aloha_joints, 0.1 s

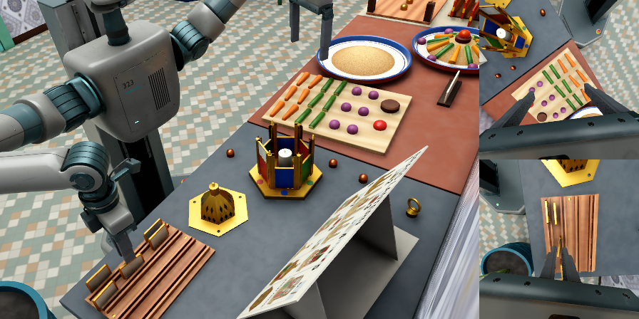R joints 134 62 -124 114 -70 88 -39, 507 -386 74, 0 0 -100, 100 -9 0, 14. L joints 151 51 -124 105 -52 98 -65, 481 339 242, 0 0 -100, -94 34 0, 128. Torso joints 486. Base. Camera 1076 -572 794, -53 52 -67, 75 66 -8
[2.634, 0.890, -2.172, 1.837, -0.915, 1.704, -1.126, 1.00, 2.337, 1.079, -2.167, 1.985, -1.225, 1.531, -0.689, 0.11, 0.486, 0.000, 0.000, 0.000]

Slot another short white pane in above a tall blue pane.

[2.634, 0.890, -2.172, 1.837, -0.915, 1.704, -1.126, 1.00, 2.328, 1.081, -2.169, 1.988, -1.232, 1.525, -0.697, 0.11, 0.486, 0.000, 0.000, 0.000]
